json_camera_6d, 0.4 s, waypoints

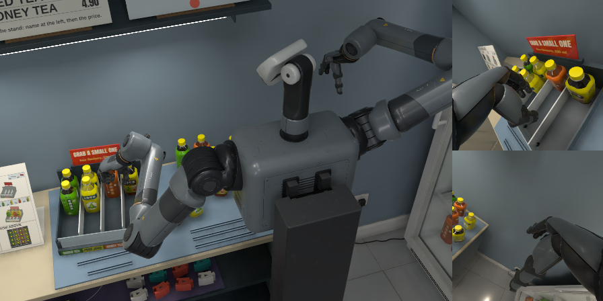R 344 -228 1727, 3 75 66, -28 -63 72, 96, tips 17 -13 122, 29 106 123, 6 107 125, -18 107 121. L -378 102 1832, 2 75 66, 97 15 -19, 40, tips 17 -18 123, 26 -75 124, 6 -75 125, -13 -40 66. Camera 1476, -3 -75 -66
{"right": {"position": [0.344, -0.228, 1.727], "rotation": [-0.960, 0.206, -0.190, -0.278, -0.630, 0.725], "gripper": 0.096, "thumb": [0.017, -0.013, 0.122], "index": [0.029, 0.106, 0.123], "middle": [0.006, 0.107, 0.125], "ring": [-0.018, 0.107, 0.121]}, "left": {"position": [-0.378, 0.102, 1.832], "rotation": [0.239, -0.647, 0.724, 0.971, 0.146, -0.190], "gripper": 0.040, "thumb": [0.017, -0.018, 0.123], "index": [0.026, -0.075, 0.124], "middle": [0.006, -0.075, 0.125], "ring": [-0.013, -0.040, 0.066]}}

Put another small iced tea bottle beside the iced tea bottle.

{"right": {"position": [0.343, -0.228, 1.727], "rotation": [-0.960, 0.206, -0.190, -0.278, -0.631, 0.724], "gripper": 0.096, "thumb": [0.017, -0.013, 0.122], "index": [0.029, 0.106, 0.124], "middle": [0.006, 0.107, 0.125], "ring": [-0.018, 0.107, 0.121]}, "left": {"position": [-0.215, 0.125, 1.827], "rotation": [0.410, -0.611, 0.677, 0.912, 0.252, -0.325], "gripper": 0.040, "thumb": [0.017, -0.018, 0.123], "index": [0.026, -0.074, 0.124], "middle": [0.006, -0.075, 0.125], "ring": [-0.013, -0.040, 0.066]}}
